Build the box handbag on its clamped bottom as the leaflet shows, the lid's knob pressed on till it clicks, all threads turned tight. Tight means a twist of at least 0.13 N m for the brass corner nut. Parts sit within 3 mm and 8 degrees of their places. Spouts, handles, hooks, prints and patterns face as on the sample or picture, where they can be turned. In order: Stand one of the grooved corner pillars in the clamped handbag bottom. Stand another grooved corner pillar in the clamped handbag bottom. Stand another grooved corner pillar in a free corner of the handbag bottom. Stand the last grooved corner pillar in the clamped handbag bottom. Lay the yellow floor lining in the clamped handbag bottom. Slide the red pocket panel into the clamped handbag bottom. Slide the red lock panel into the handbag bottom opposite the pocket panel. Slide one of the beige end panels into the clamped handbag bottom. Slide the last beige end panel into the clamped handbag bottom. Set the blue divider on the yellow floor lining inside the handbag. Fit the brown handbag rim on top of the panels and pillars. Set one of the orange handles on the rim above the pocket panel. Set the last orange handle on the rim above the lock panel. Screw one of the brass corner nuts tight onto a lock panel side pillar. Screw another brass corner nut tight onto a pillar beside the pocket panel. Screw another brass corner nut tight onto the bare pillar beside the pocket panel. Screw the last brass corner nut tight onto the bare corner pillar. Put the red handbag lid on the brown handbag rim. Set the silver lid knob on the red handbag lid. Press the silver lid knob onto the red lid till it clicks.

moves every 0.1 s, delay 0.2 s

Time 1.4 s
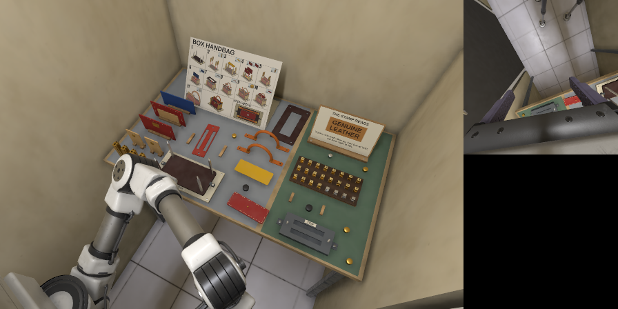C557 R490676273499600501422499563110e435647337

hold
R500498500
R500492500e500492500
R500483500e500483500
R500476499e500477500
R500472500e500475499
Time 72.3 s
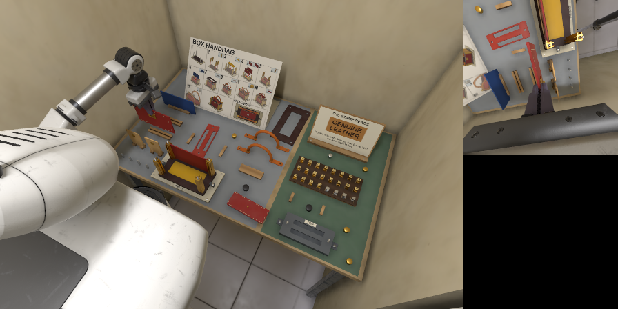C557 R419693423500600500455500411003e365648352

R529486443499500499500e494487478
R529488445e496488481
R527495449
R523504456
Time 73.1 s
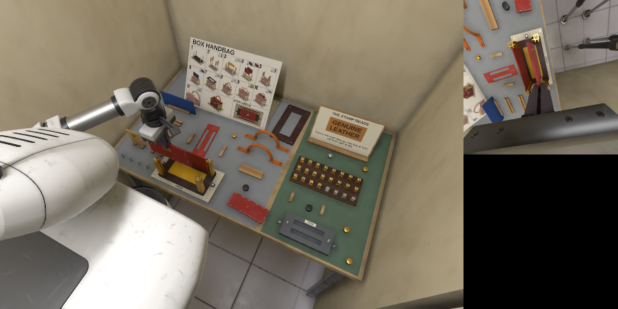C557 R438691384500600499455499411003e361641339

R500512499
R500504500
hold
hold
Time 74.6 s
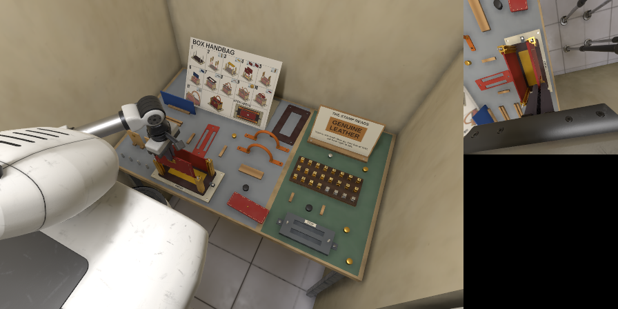C557 R439701382500600499455499411003e360645339

R500502500
R500509500
R500519500
R500528500
R500534500
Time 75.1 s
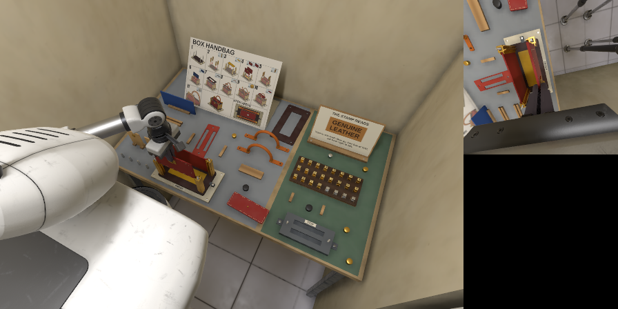C557 R439705383500600499455499411003e360647340

R500535500
R500533500
R500526500
R500519500
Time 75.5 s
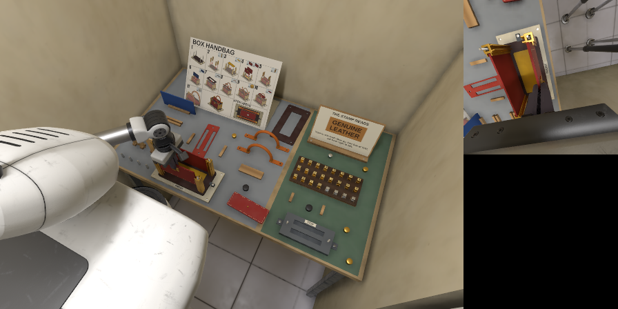C557 R439717382500600499455499411003e359652341

R500512500
R500509500
hold
hold
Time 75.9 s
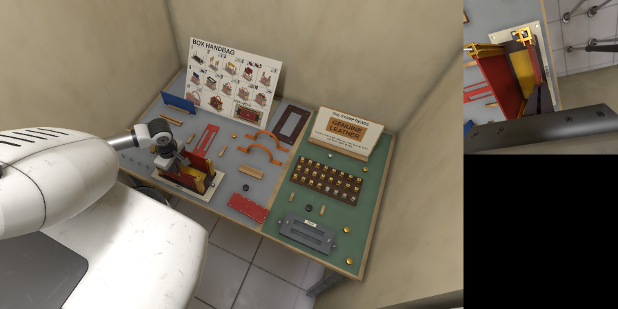C557 R439725382500600499455499411003e359656342

hold
R500501500500500500513
hold
hold
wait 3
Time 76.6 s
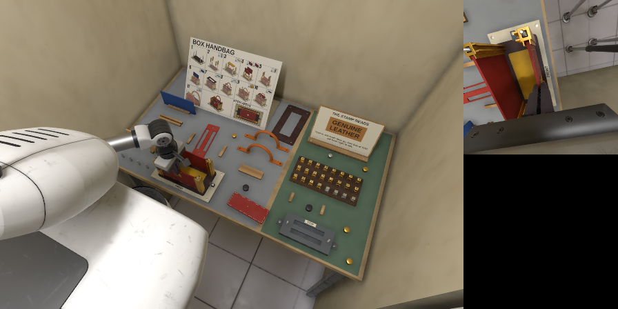C557 R439725382500600499455499411005e359656342

hold
hold
R500489500
R499478501500500500506
R496470504
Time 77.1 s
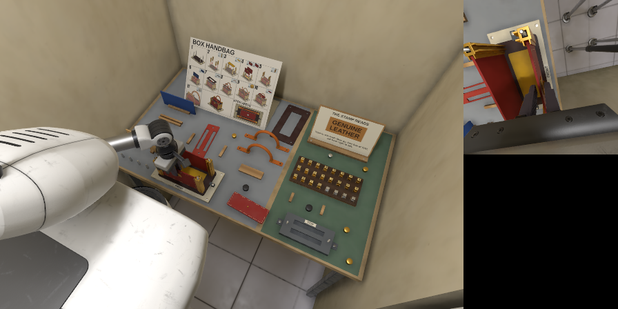C557 R439725382500600499455499411016e359656342

R490470509
R479480519
R468492529
R459501536
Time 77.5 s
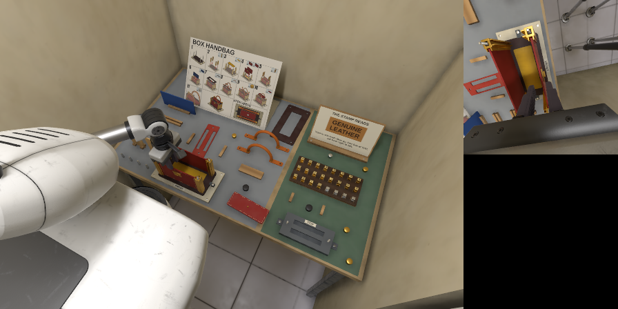C557 R435713387500600499455499411022e358651339

R455504540
R454505542501500501500
R454505542
R453505542
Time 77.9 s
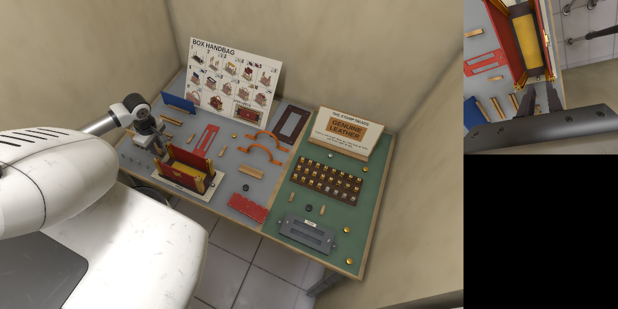C557 R417714403501600499455499411022e357654336

R453505543
R454505542
R457505540
R464506533
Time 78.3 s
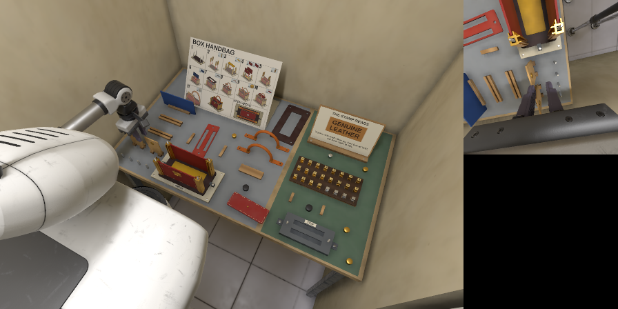C557 R401715418500600499455499411022e358656339

R472508526501501501500
R484511516
R493514508
R498510502
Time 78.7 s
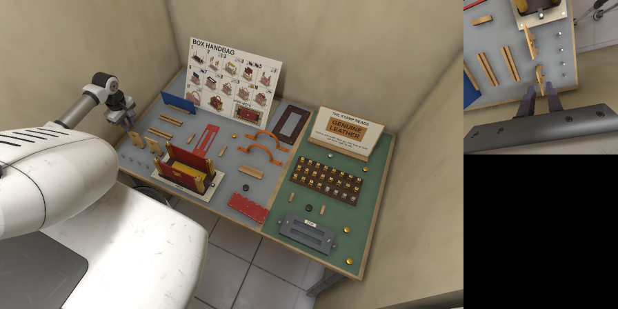C557 R387719431500600499454499411022e360659345

hold
R501500500
hold
hold
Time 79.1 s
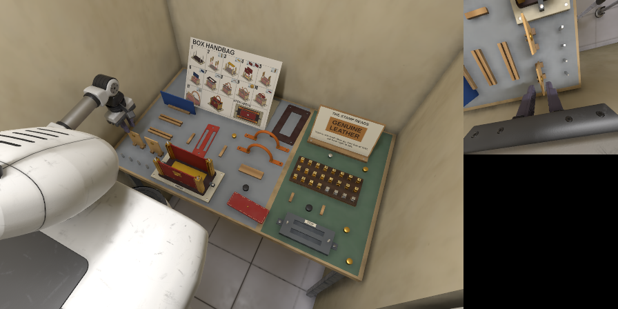C557 R386721431500600500454500411022e360660346

R500500500
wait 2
R499508500
R499516500499499500500
R500520500
R500517500
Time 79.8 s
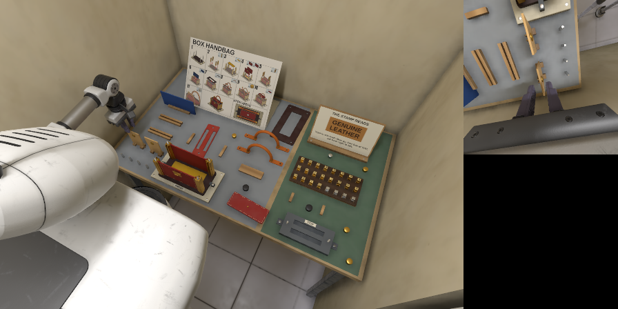C557 R386723431500600500454500411022e360661346

R500510500
hold
hold
R500500500500500500478
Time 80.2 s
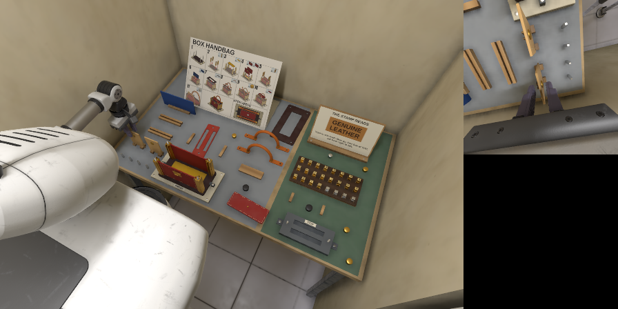C557 R386729431500600499455499411022e360664346

hold
hold
hold
hold
hold
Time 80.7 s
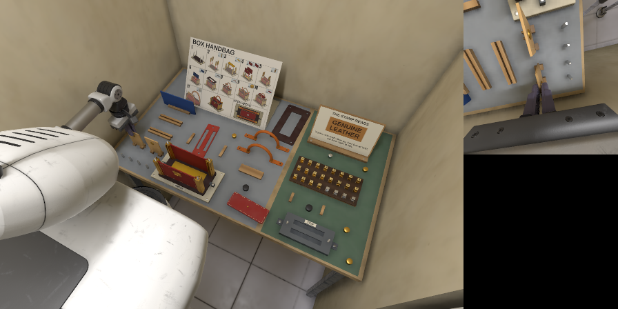C557 R386729431500600499455499411003e360664346

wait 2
R500489500
R500476500
R502460498500503500500
R506451495500508500500
